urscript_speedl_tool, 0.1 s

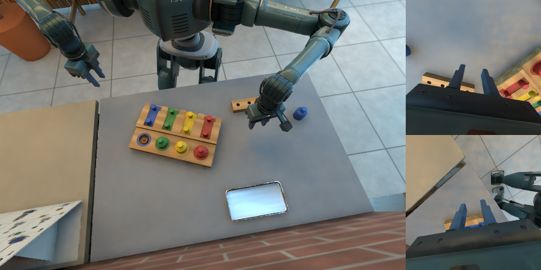R -410 556 467, 0 100 0, 25 0 97, 32. L 183 620 302, -1 100 0, -96 -1 -28, 38. Base. Camera 728, -3 92 39, 100 3 0

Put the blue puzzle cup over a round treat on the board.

speedl(in_tool([0.000, 0.000, 0.000, 0.00, 0.00, 0.00]), a=5) # right
rq_move(180) # right
speedl(in_tool([-0.023, -0.232, 0.010, -0.04, 0.02, 0.01]), a=5) # left
rq_move(166) # left
set_base([0.000, 0.000, 0.00])
